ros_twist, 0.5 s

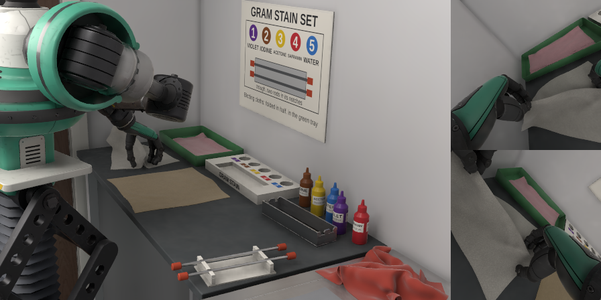R 443 173 865, 0 0 -100, 99 -15 0, 42, tips 15 19 124, 21 74 125, 4 78 125, -12 75 122, -28 77 110. L 496 330 942, 7 -2 -100, -99 8 -7, 0, tips 17 -48 121, 22 -58 126, 5 -54 124, -12 -51 122, -28 -53 109. Base. Camera -574 -1107 1422, 70 65 -31, 69 -73 1

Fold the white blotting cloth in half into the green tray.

right_twist: {linear: {x: 0.002, y: -0.001, z: 0.000}, angular: {x: 0.00, y: 0.00, z: 0.00}}
right_gripper: {position: 0.020}
right_thumb: {thumb_x: -0.001, thumb_y: 0.000, thumb_z: 0.003}
right_index: {index_x: 0.000, index_y: -0.006, index_z: 0.001}
right_middle: {middle_x: 0.000, middle_y: -0.010, middle_z: 0.000}
right_ring: {ring_x: 0.000, ring_y: -0.015, ring_z: 0.000}
right_little: {little_x: 0.001, little_y: -0.016, little_z: 0.000}
left_twist: {linear: {x: 0.000, y: 0.000, z: 0.000}, angular: {x: 0.00, y: 0.00, z: 0.00}}
left_gripper: {position: 0.000}
left_thumb: {thumb_x: 0.000, thumb_y: 0.000, thumb_z: 0.000}
left_index: {index_x: 0.000, index_y: 0.000, index_z: 0.000}
left_middle: {middle_x: 0.000, middle_y: 0.000, middle_z: 0.000}
left_ring: {ring_x: 0.000, ring_y: 0.000, ring_z: 0.000}
left_little: {little_x: 0.000, little_y: 0.000, little_z: 0.000}
cmd_vel: {linear: {x: 0.000, y: 0.000}, angular: {z: 0.000}}
